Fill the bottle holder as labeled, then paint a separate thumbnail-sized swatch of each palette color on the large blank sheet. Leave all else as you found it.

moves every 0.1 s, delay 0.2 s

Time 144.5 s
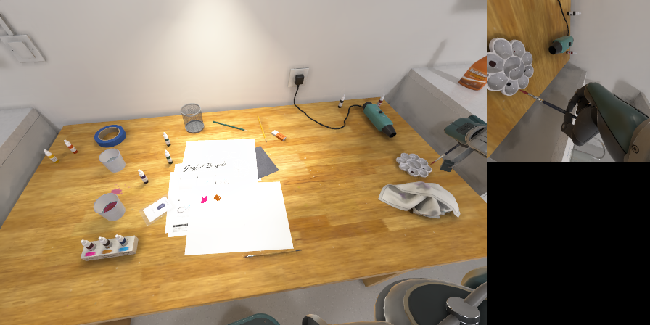C550 R676621375576561521474500596000t518536607i519553608m506544567r490542560l478540554e618555272 E483550

hold
hold
R497500497
R496500497
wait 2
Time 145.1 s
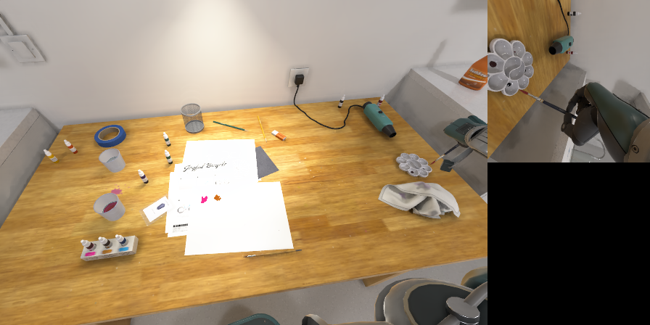C550 R676621375576561521474500596000t518536607i519553608m506544567r490542560l478540554e618554272 E483550

hold
R497507498
R495514498
R495515499
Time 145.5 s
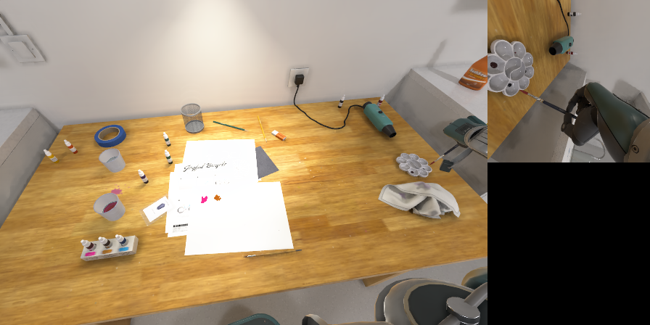C550 R675623375576561521474500597000t518536607i519553608m506544567r490542560l478540554e618555272 E483550

R496510498
R499506498
R501503498
hold
